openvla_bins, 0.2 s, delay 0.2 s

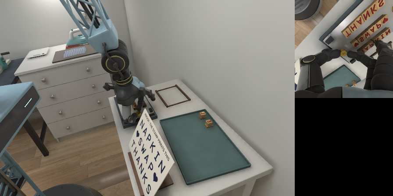R -41 61 740, 20 67 71, 38 -72 58, 17, tips 0 -22 158, 30 100 174, 0 19 159, -30 95 176. Base. Camera 502, -12 -82 -57

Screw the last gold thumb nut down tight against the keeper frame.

128 128 128 119 61 81 29 128 128 128 128 129 128 128 128 128 128 128 128 128 128 128
